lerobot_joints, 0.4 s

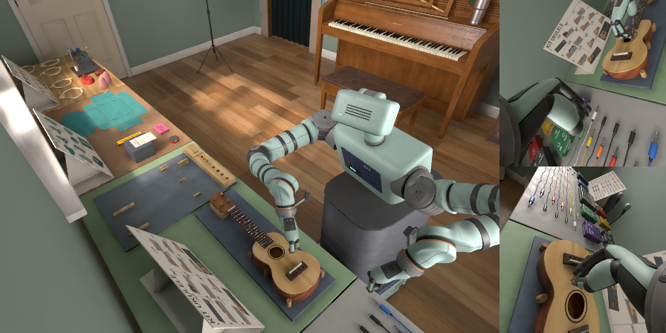R joints 97 30 -52 95 97 -89 43, 541 91 122, -1 -1 -100, 44 90 -2, 2, tips 13 31 104, 20 45 105, 5 47 105. L joints 61 131 -36 124 135 -51 17, 472 355 202, 0 0 -100, -94 34 1, 0, tips 18 -37 68, 15 -41 105, 5 -37 62. Torso joints 90. Base. Camera 920 565 1003, -35 -66 -66, -85 52 -7
{"right_j1.pos": 96.9, "right_j2.pos": 30.5, "right_j3.pos": -51.6, "right_j4.pos": 95.2, "right_j5.pos": 97.2, "right_j6.pos": -89.4, "right_j7.pos": 43.5, "right_grip.pos": 3, "right_thumb_x.pos": 12.9, "right_thumb_y.pos": 30.6, "right_thumb_z.pos": 104.1, "right_index_x.pos": 19.5, "right_index_y.pos": 44.7, "right_index_z.pos": 105.2, "right_middle_x.pos": 5.3, "right_middle_y.pos": 46.6, "right_middle_z.pos": 105.2, "left_j1.pos": 60.9, "left_j2.pos": 131.1, "left_j3.pos": -35.5, "left_j4.pos": 123.9, "left_j5.pos": 135.2, "left_j6.pos": -50.6, "left_j7.pos": 16.8, "left_grip.pos": 0, "left_thumb_x.pos": 17.8, "left_thumb_y.pos": -37.4, "left_thumb_z.pos": 67.7, "left_index_x.pos": 14.8, "left_index_y.pos": -40.8, "left_index_z.pos": 104.8, "left_middle_x.pos": 5.3, "left_middle_y.pos": -36.9, "left_middle_z.pos": 62.2, "t1.pos": 90.4, "forward.pos": 0.0, "left.pos": 0.0, "turn_left.pos": 0.0}

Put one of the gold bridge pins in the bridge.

{"right_j1.pos": 99.9, "right_j2.pos": 21.0, "right_j3.pos": -53.1, "right_j4.pos": 85.2, "right_j5.pos": 93.9, "right_j6.pos": -86.6, "right_j7.pos": 39.3, "right_grip.pos": 0, "right_thumb_x.pos": 11.9, "right_thumb_y.pos": 36.6, "right_thumb_z.pos": 103.2, "right_index_x.pos": 19.4, "right_index_y.pos": 43.3, "right_index_z.pos": 104.4, "right_middle_x.pos": 4.9, "right_middle_y.pos": 43.0, "right_middle_z.pos": 103.4, "left_j1.pos": 60.8, "left_j2.pos": 131.1, "left_j3.pos": -35.4, "left_j4.pos": 123.9, "left_j5.pos": 135.2, "left_j6.pos": -50.6, "left_j7.pos": 16.9, "left_grip.pos": 0, "left_thumb_x.pos": 18.6, "left_thumb_y.pos": -37.1, "left_thumb_z.pos": 68.0, "left_index_x.pos": 14.3, "left_index_y.pos": -40.9, "left_index_z.pos": 105.1, "left_middle_x.pos": 5.2, "left_middle_y.pos": -36.9, "left_middle_z.pos": 62.1, "t1.pos": 90.4, "forward.pos": 0.1, "left.pos": 0.0, "turn_left.pos": 0.0}
